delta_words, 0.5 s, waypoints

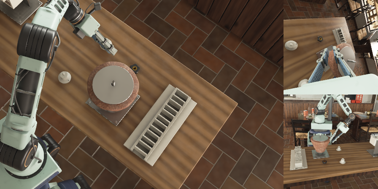R -12 1349 652, 62 73 -29, 53 -67 -53, 20. Base. Camera 1563, 8 94 33, 100 -8 0

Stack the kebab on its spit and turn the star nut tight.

R right 68 down 74 away 17 tipaway 16 cw 14 tipleft 20 open 45 B500500500
